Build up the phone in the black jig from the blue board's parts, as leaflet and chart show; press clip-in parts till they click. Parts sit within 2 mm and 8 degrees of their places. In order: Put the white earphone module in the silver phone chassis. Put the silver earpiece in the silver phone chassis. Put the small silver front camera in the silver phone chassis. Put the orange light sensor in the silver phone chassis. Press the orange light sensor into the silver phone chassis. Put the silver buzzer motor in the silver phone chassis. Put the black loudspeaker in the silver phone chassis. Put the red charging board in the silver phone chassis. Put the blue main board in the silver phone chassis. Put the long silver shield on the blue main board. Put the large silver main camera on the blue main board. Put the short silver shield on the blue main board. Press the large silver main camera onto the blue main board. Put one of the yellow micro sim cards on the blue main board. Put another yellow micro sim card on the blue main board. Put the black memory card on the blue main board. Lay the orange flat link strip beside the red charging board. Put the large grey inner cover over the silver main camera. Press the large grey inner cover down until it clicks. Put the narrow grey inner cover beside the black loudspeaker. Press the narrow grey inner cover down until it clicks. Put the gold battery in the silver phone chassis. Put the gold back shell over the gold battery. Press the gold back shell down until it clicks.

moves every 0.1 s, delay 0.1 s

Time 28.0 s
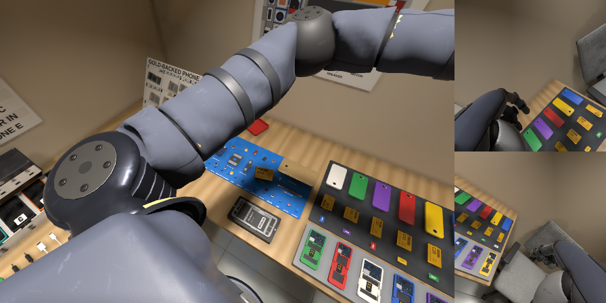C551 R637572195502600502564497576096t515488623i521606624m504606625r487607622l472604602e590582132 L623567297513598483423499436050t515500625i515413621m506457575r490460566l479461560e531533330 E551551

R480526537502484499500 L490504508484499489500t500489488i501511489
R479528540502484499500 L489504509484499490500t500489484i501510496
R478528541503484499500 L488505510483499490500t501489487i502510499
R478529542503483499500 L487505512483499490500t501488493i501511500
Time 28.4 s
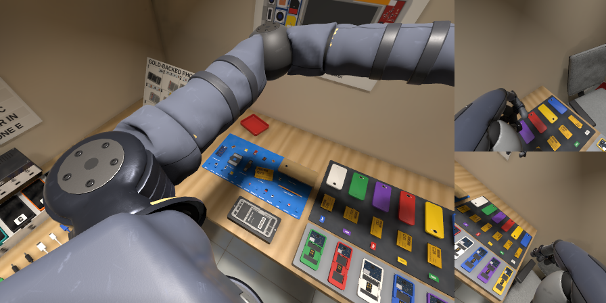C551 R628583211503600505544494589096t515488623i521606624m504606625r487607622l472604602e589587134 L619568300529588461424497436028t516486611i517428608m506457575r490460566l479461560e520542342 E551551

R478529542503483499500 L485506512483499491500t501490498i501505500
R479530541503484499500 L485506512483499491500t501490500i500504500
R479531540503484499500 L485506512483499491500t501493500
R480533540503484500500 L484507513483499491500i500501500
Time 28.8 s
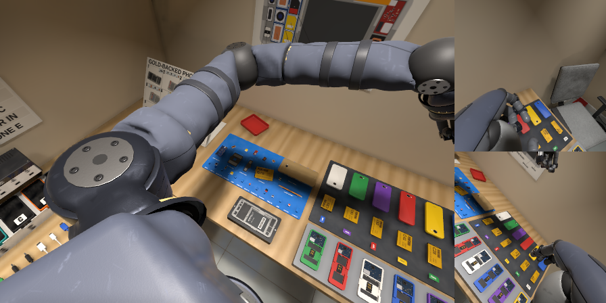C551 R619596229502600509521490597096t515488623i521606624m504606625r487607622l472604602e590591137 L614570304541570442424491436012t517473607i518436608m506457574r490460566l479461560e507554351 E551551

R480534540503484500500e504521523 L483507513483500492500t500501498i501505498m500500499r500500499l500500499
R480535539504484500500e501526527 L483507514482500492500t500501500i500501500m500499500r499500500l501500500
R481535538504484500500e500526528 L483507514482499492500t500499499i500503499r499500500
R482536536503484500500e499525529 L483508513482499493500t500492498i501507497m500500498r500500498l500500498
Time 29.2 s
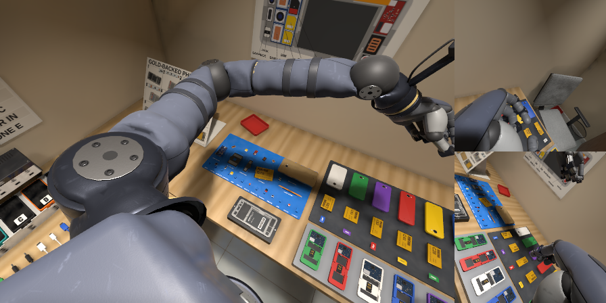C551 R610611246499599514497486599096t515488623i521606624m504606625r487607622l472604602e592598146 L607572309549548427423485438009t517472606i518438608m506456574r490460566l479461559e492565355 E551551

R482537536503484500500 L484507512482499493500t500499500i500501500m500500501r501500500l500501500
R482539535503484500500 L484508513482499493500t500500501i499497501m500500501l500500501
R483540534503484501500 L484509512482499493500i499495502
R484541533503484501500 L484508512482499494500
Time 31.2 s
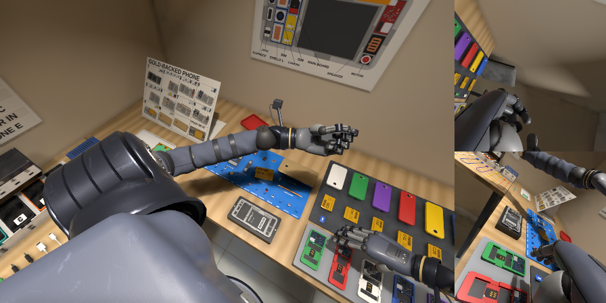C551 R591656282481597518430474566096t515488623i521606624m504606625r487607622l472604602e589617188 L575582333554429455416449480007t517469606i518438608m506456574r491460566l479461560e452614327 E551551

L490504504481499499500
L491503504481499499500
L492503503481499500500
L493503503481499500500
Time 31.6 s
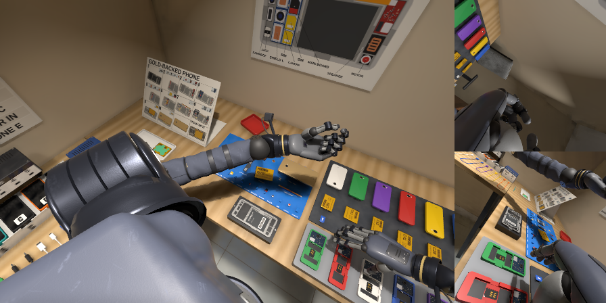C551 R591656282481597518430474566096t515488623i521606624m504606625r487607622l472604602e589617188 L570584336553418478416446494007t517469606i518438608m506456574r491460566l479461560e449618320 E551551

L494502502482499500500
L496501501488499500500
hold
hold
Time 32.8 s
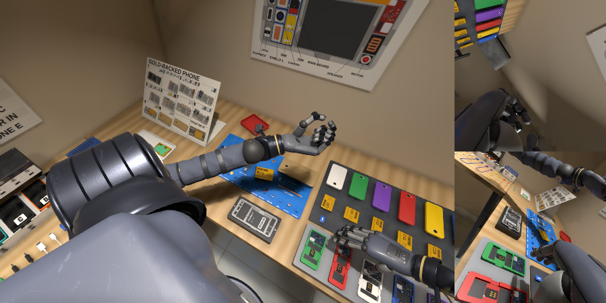C551 R591656282481597518430474566096t515488623i521606624m504606625r487607622l472604602e589617188 L567586349557420519418445513007t517469606i518438608m506456574r491460566l479461560e444620316 E551551

L487516545462493503500
L484522546457492503500
L482528544452491503500
L479533540448490503500e491491507
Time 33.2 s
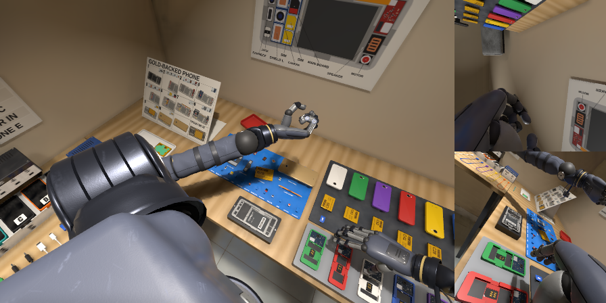C551 R591656282481597518430474566096t515488623i521606624m504606625r487607622l472604602e589617188 L561595370555448566417456535007t517469606i518438608m506456574r491460566l479461560e441616318 E551551

L476535535447488503500e493492506
L475534529448486503500e496492508
L474527524452483503500e499492511
L473520520456482503500e502492512
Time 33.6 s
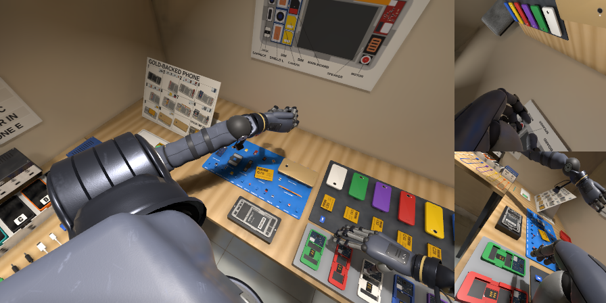C551 R591656282481597518430474566096t515488623i521606624m504606625r487607622l472604602e590617188 L550612386540513591410484542007t517469606i518438608m506456574r491460566l479461560e437612322 E551551

L472515515459481503500e503492512
L471510509462480503500e505492512
L471505504464479504500e505491513
L471501499467479504500e505491513
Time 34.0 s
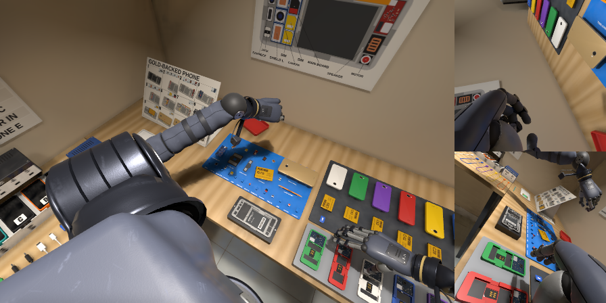C551 R591656282481597518430474566096t515488623i521606624m504606625r487607622l472604602e589617188 L536620390514565574402500519007t517469606i518438608m506456574r491460566l479461560e438609327 E551551

L472498494470480504500
L474496491472482504500
L477493490475483504500
L479492490479485505500
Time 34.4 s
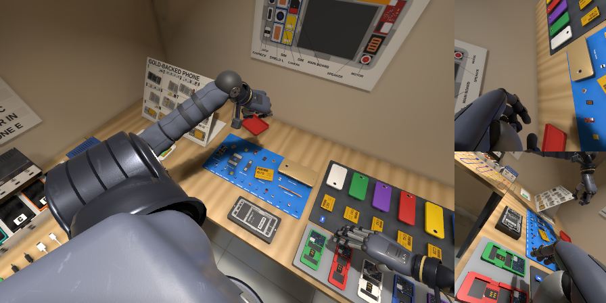C551 R591656282481597518430474566096t515488623i521606624m504606625r487607622l472604602e589617188 L524620386494591540400497491007t517469606i518438608m506456574r491460566l479461560e439605332 E551551

L481492490483487505500
L484493491486489504500
L488493492489492503500
L491495494492495502500
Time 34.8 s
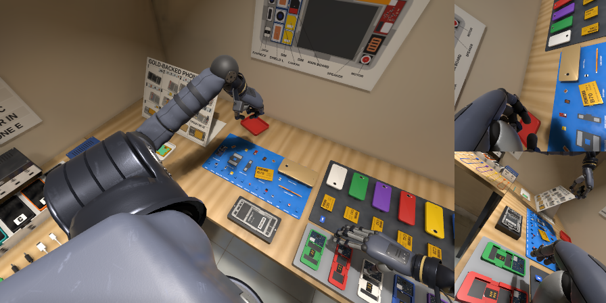C551 R591656282481597518430474566096t515488623i521606624m504606625r487607622l472604602e589617188 L516617381483597515404488475007t517469606i518438608m506456574r491460566l479461560e440602335 E551551

L495497497496497502500
hold
hold
hold
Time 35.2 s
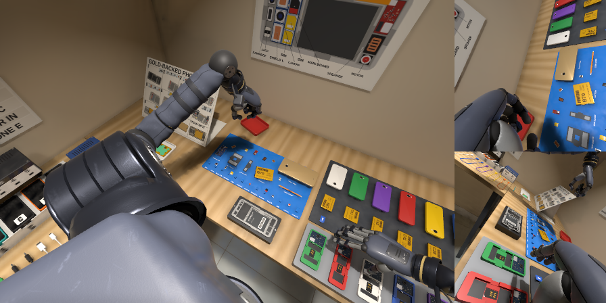C551 R591656282481597518430474566096t515488623i521606624m504606625r487607622l472604602e589617188 L514616380481598509405484472007t517469606i518438608m506456574r491460566l479461560e440601336 E551551

Lt504498501i500497501m500500501
Lt524486502i498480509m499498517r499501505l500500501
Lt542469495i501447507m498473544r498491535l500500514
Lt542454482i505433493m497421544r494449554l492479540
Lt522447470i507447484m499401514r493405531l482436536
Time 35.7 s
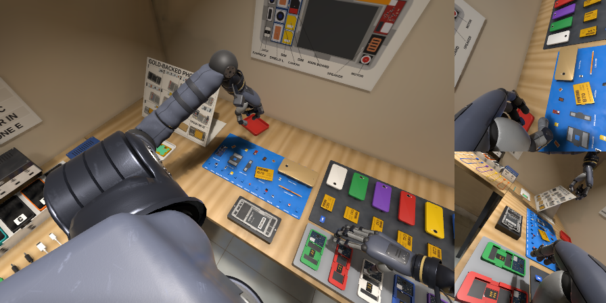C551 R591656282481597518430474566096t515488623i521606624m504606625r487607622l472604602e589617188 L514616380481598509405484472012t551450607i517400619m505444609r489459589l479462569e440601336 E551551

Lt497455470i508475485m500419481r495412500l478420509
Lt487473482i505491492m501463477r498450482l488441486
Lt492491494i502500500m501490490l497477485
Lt498506505i495522517m500520514r500506504l501496496
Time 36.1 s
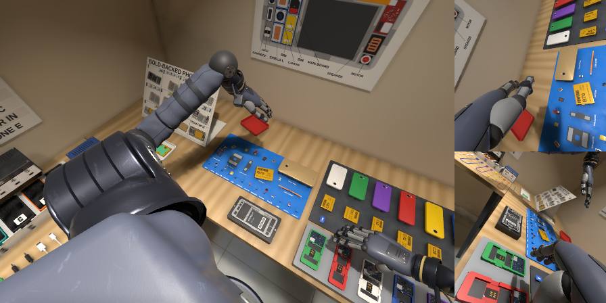C551 R591656282481597518430474566096t515488623i521606624m504606625r487607622l472604602e589617188 L514616380481598509405484472029t558398575i526361601m504348604r483363605l459382590e440601336 E551551

Lt495522512i491555528m499572519r502543516l503520513
Lt484535512i492578520m501600486r505586497l512561511
Lt471544502i498569505m502580456r506584460l517577481
Lt471537494i501539497m503535458r505550451l513555459
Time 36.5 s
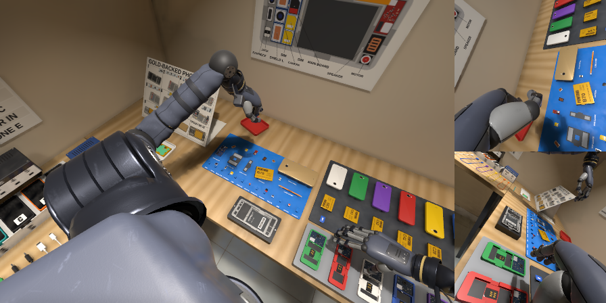C551 R591656282481597518430474566096t515488623i521606624m504606625r487607622l472604602e589617188 L514616380481598509405484472000t546424588i516426629m504440610r486431614l467424604e440601336 E551551

Lt482523494i501516496l509519463
Lt491511497i500504499m500502493
Lt497502498i500502500m500500494r500500494l501500495
L503500498499500497500t497501498i500502500m500500496
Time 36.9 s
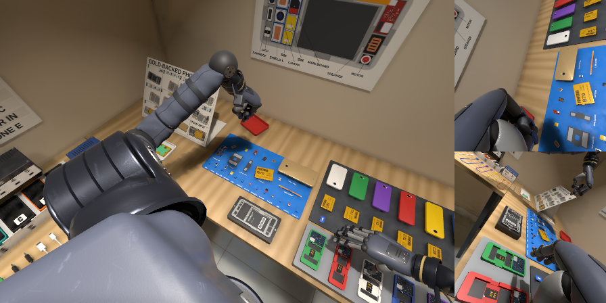C551 R591656282481597518430474566096t515488623i521606624m504606625r487607622l472604602e589617188 L514616380481598509405484472000t523455582i517452625m506457577r490460571l478461561e440601336 E551551

L509499494500500492500t499501498i500501500
L516499490500501489500t499501499
L524500486500501489500
L532500482500501488500
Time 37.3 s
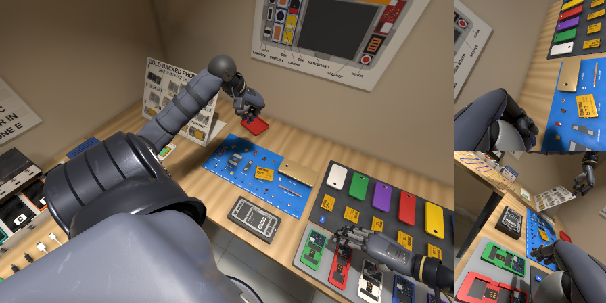C551 R591656282481597518430474566096t515488623i521606624m504606625r487607622l472604602e590617188 L520615377492599509404495473000t521456580i517452624m506457575r490460567l478461560e441604333 E551551

L540500479500501488500e521519489
L545501476500501488500e525520488
L546502475500501488500e525519487
L542511477501502488500e520520481
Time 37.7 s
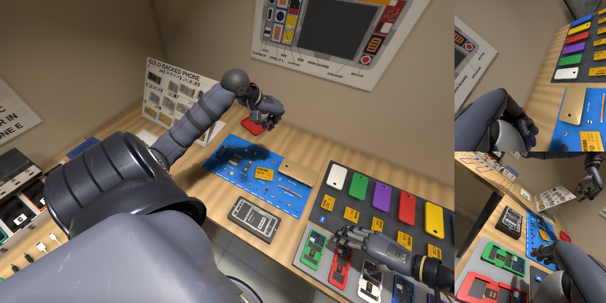C551 R591656282481597518430474566096t515488623i521606624m504606625r487607622l472604602e589617188 L538616368510599509404512474000t521456580i517452625m506457575r490460567l478461560e449612329 E551551

L536525480501501488500
L525540486500501488500
L512550493500501488500
L502555497500501489500
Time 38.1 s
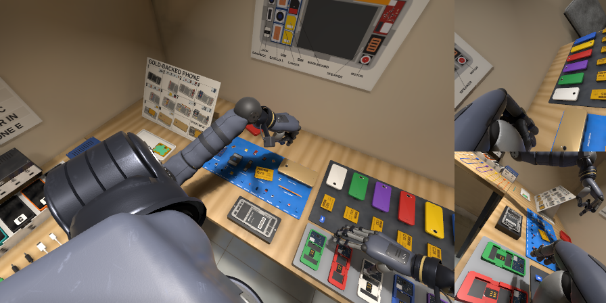C551 R591656282481597518430474566096t515488623i521606624m504606625r487607622l472604602e589617188 L552628361527596509407528476000t521456580i517452625m506457575r490460567l478461560e454621319 E551551

L498556499500501492500
L498553500500500495500e494507479
L499549500e499506485
L500543500e501504490
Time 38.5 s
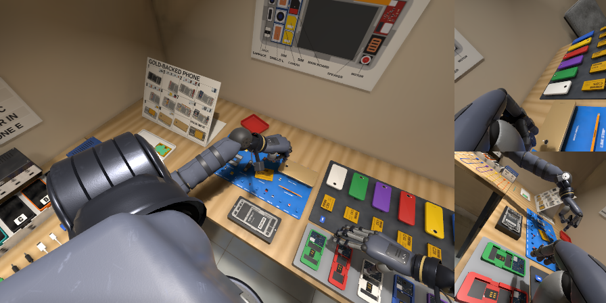C551 R591656282481597518430474566096t515488623i521606624m504606625r487607622l472604602e590617188 L553651360537593509410538477000t521456580i517452625m506457575r490460567l478461560e450625307 E551551

L500536500e502503495
L500529500e503502497
L499523500e503502498
L500514500
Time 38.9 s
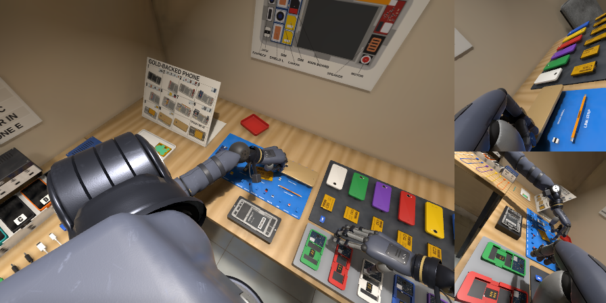C551 R591656282481597518430474566096t515488623i521606624m504606625r487607622l472604602e589617188 L553666360537593509410538477000t521456580i517452625m506457575r490460567l478461560e450627304 E551551

L500506500
hold
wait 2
L499509498
L499517497
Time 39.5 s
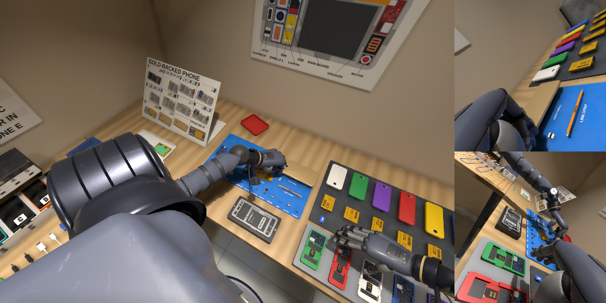C551 R591656282481597518430474566096t515488623i521606624m504606625r487607622l472604602e589617188 L553668360537593509410538477000t521456580i517452625m506457575r490460567l478461560e451627304 E551551

L499518497
L500513499
L501507500
L502502499
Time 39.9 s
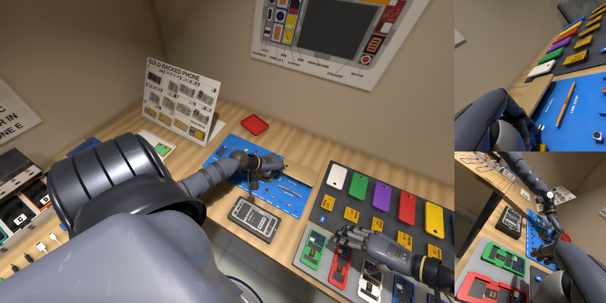C551 R591656282481597518430474566096t515488623i521606624m504606625r487607622l472604602e589617188 L552675359537593509410538477000t521456580i517452625m506457575r490460567l478461560e451627303 E551551

L504500498
L505500496
L506500496
L506500496
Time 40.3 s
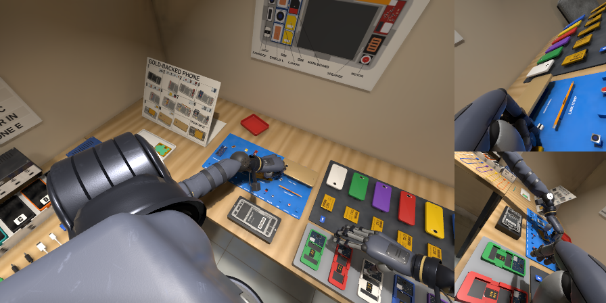C551 R591656282481597518430474566096t515488623i521606624m504606625r487607622l472604602e589617188 L554675359537593509410538477000t521456580i517452625m506457575r490460567l478461560e453628303 E551551

L504500498
L502499499
hold
L499496500
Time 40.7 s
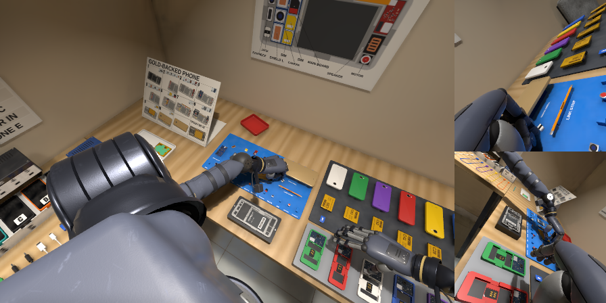C551 R591656282481597518430474566096t515488623i521606624m504606625r487607622l472604602e589617188 L556675358537593509410538477000t521456580i517452625m506457575r490460567l478461560e454628302 E551551

L499492500
L499488500
L500484500
L500482500
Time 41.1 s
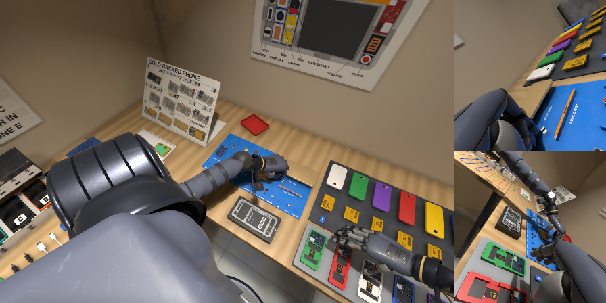C551 R591656282481597518430474566096t515488623i521606624m504606625r487607622l472604602e589617188 L555672358537593509410538477000t521456580i517452625m506457575r490460567l478461560e453628302 E551551

L500488500
hold
hold
hold
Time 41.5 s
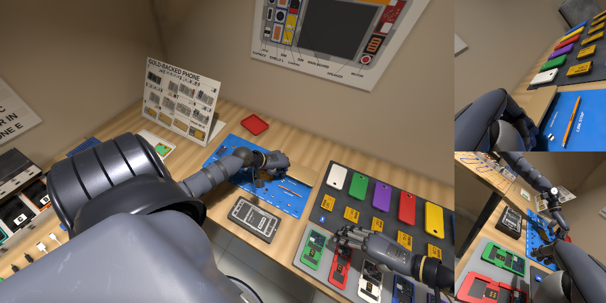C551 R591656282481597518430474566096t515488623i521606624m504606625r487607622l472604602e589617188 L555667357537593509410538477000t521456580i517452625m506457575r490460567l478461560e453628302 E551551

L500494500
L500488500
L500485500
L500485500
L500490500
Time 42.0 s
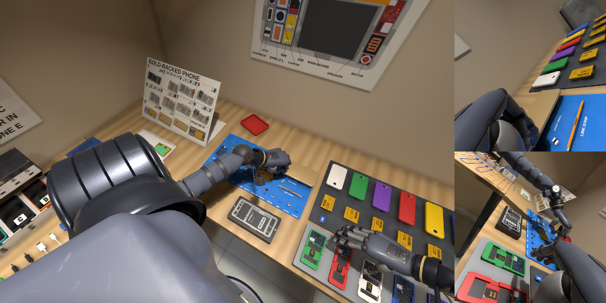C551 R591656282481597518430474566096t515488623i521606624m504606625r487607622l472604602e589617188 L555663358537593509410538477000t521456580i517452625m506457575r490460567l478461560e452628303 E551551

hold
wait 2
Lt500499502i500497501
Lt499500515i498483504
Lt497517537i497463504
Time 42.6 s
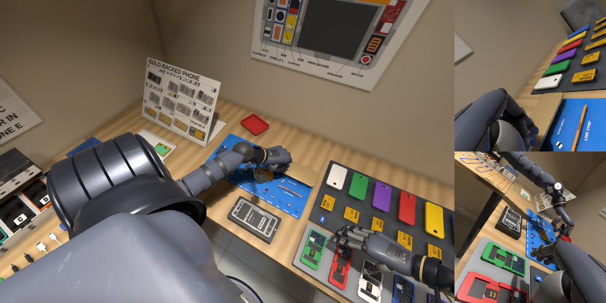C551 R591656282481597518430474566096t515488623i521606624m504606625r487607622l472604602e589617188 L555661358537593509410538477000t521456581i517452625m506457575r490460567l478461560e452627303 E551551

Lt495545540i498453499l501500500
Lt495552526i500465497
Lt498538507i501477495
Lt499518498
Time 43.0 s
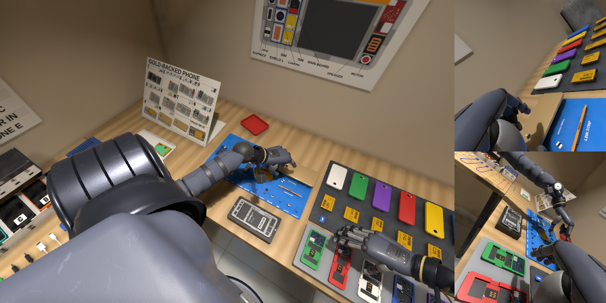C551 R591656282481597518430474566096t515488623i521606624m504606625r487607622l472604602e589617188 L555661358537593509410538477048t516494625i515405627m506457575r490460567l478461560e452627303 E551551

Lt500507498
hold
hold
hold
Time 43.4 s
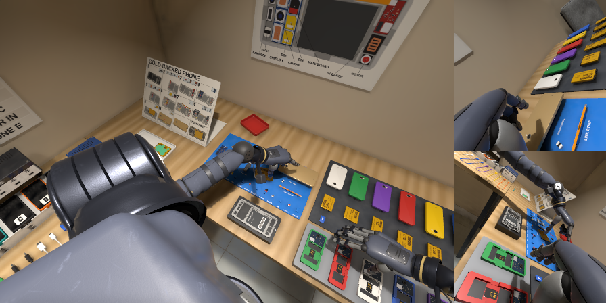C551 R591656282481597518430474566096t515488623i521606624m504606625r487607622l472604602e589617188 L555661358537593509410538477069t515512623i515398625m506457575r490460567l478461560e452627303 E551551

L502500500500507504500t500490501i500505500
L503500501499514508500t500484501i500512500e507491526
L504499502499517509500t500484497
L505500500500517509500t500487491
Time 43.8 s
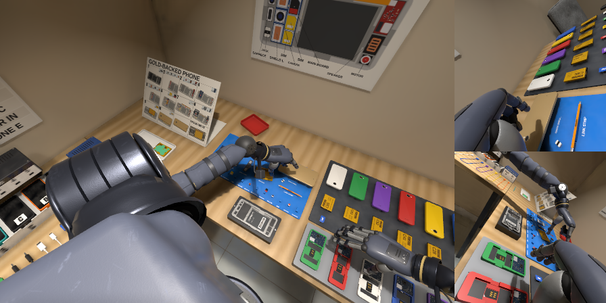C551 R591656282481597518430474566096t515488623i521606624m504606625r487607622l472604602e590617188 L556661358531595504406531489052t515500624i515408627m506457575r490460567l478461560e453626309 E551551

L505500499501516509500t500487484i499507488
L506501499501516509500t500490486i500511482
L506502499501517509500t501489491i501510484
L505504499502517509500t501489497i502509493
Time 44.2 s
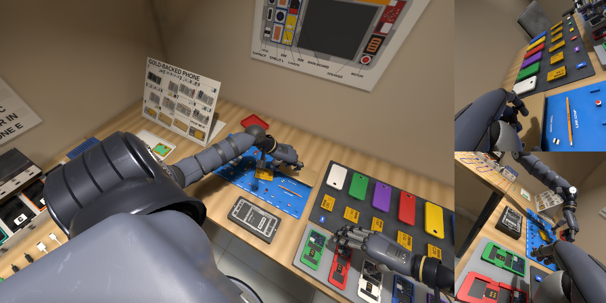C551 R591656282481597518430474566096t515488623i521606624m504606625r487607622l472604602e590617188 L558662357518598499402518513030t516484608i515421611m506457575r490460567l478461560e459621320 E551551

L504505500503516509500t501488499i501510499
L504506500503516508500t501491500i501512500
L504506499503516508500i501511500
L503506498504517508500i501505500
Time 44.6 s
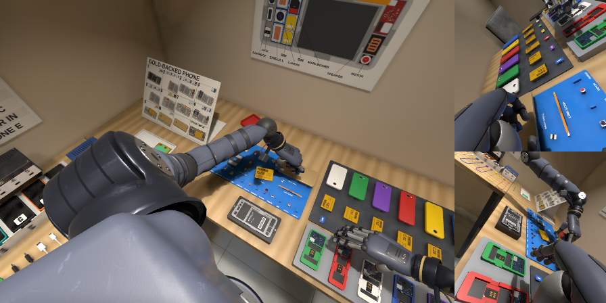C551 R591656282481597518430474566096t515488623i521606624m504606625r487607622l472604602e589617188 L559664357505600501407505537011t517471607i517433608m506457575r490460567l478461560e467617327 E551551

L502506499505517508500t500498500
L501507499505515507500t500502499i501505498m500500499r500500499l500499499
L501511499503509504500t500501500i500502500m500499500
L501514499501504501500t500499499i500503499m500500499
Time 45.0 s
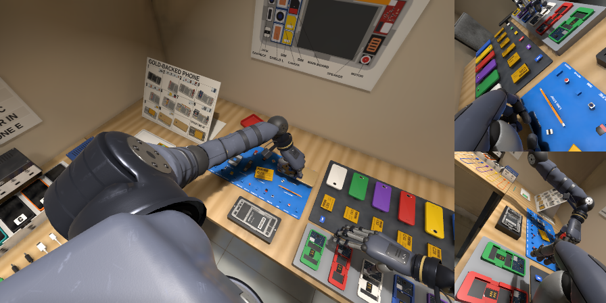C551 R591656282481597518430474566096t515488623i521606624m504606625r487607622l472604602e589617188 L560667357495600507418492557007t518470606i518439607m506457574r490460566l478461559e475613331 E551551

L500509500t501491497i501507497m500500498r500499498l501500498
L500503500500500500500t500499499i500501499m500500501r500500501l501500501
Lt500500501i500498501m500500501r500500501
hold
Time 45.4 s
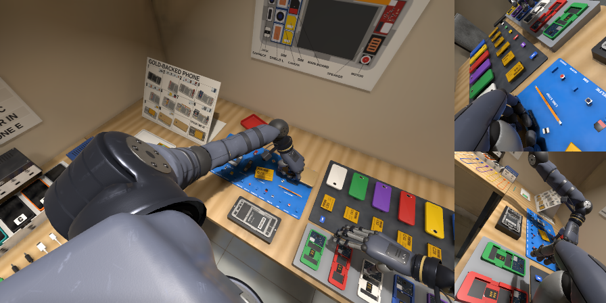C551 R591656282481597518430474566096t515488623i521606624m504606625r487607622l472604602e589617188 L560671357495600507419491558002t518466605i519442606m506457573r490460566l479461559e477613331 E551551

L499501500
L497509497
L495518495
L496520496
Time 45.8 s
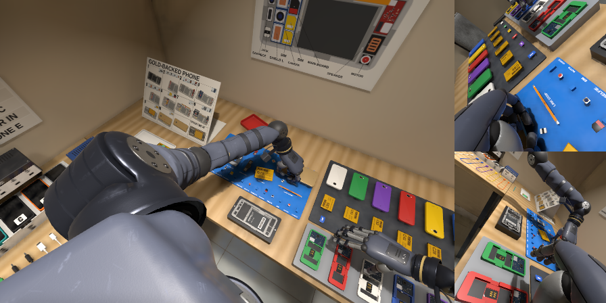C551 R591656282481597518430474566096t515488623i521606624m504606625r487607622l472604602e589617188 L559673356495600507419491558004t518468606i518439607m506457574r490460566l479461560e477613331 E551551

L498516498
L500511499
L500506499
hold
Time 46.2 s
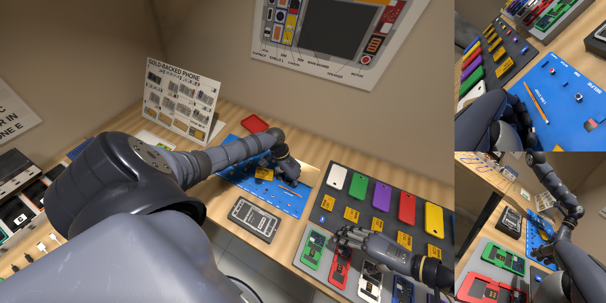C551 R591656282481597518430474566096t515488623i521606624m504606625r487607622l472604602e589617188 L559679355495600507419492558004t518468606i518439607m506457574r490460566l479461560e477615329 E551551

L500502501500500501500
L500502501t500496500i500503501
Lt500495500i500504501
Li500505501
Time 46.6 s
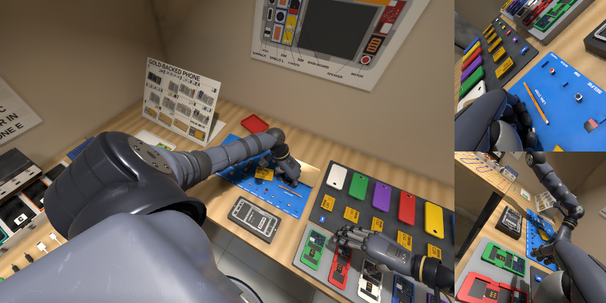C551 R591656282481597518430474566096t515488623i521606624m504606625r487607622l472604602e590617188 L559679355495600508419492558002t518466607i519441608m506457574r490460566l479461560e478615329 E551551

Li500505500
Lt500499500i501505500
Lt500502499i500501499r500500499l500500499
Lt500501499m500500498r500500498l500500498
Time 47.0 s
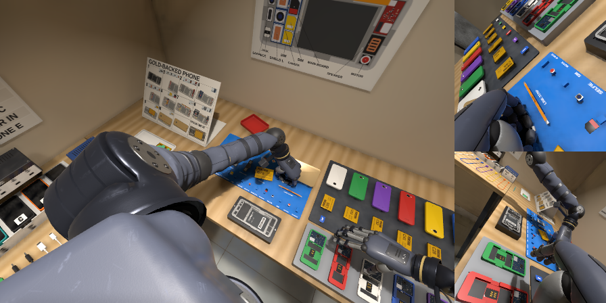C551 R591656282481597518430474566096t515488623i521606624m504606625r487607622l472604602e589617188 L559679355495600508419492558000t518464607i519445609m506457574r490460566l479461560e478615329 E551551

L499501501t500498499i500502499m500500497r500500497l500500497
L499498501t500498499m500500497
L499493501m500500497r500499498
L499490500i500503499r500499498l500500499
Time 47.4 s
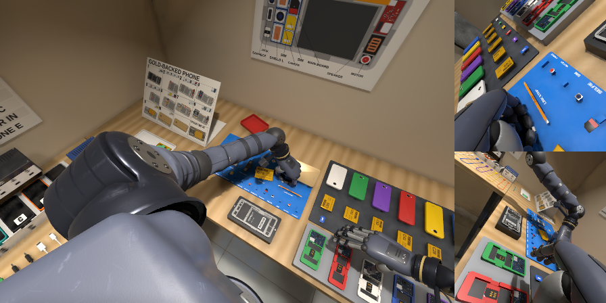C551 R591656282481597518430474566096t515488623i521606624m504606625r487607622l472604602e589617188 L558679355495600508419491558000t518464606i519445608m506457571r490460563l479460557e477615329 E551551

L500493500
hold
hold
hold
L500492499
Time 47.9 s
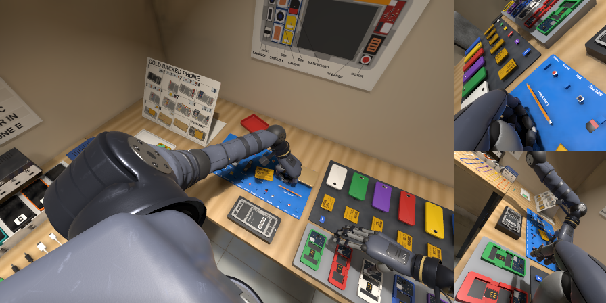C551 R591656282481597518430474566096t515488623i521606624m504606625r487607622l472604602e589617188 L558676355494600508419491558000t518465606i519446608m506456569r490459562l478460556e477615329 E551551

L498484498
L492479495
L484478489500499500500
L473482481500497500500
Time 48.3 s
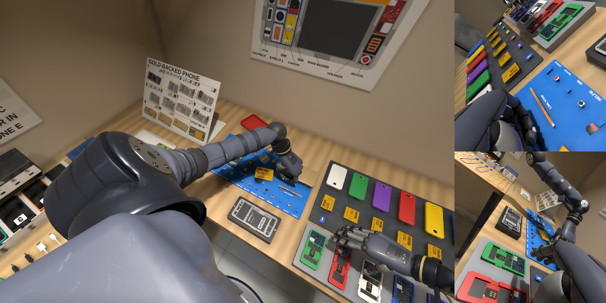C551 R591656282481597518430474566096t515488623i521606624m504606625r487607622l472604602e589617188 L557671354494600508419491558000t518465606i519446608m506456569r490459562l478460556e473614330 E551551

L464489474500496500500
L458495470499496500500
L457499469499496500500
L457501469499496500500e450497482
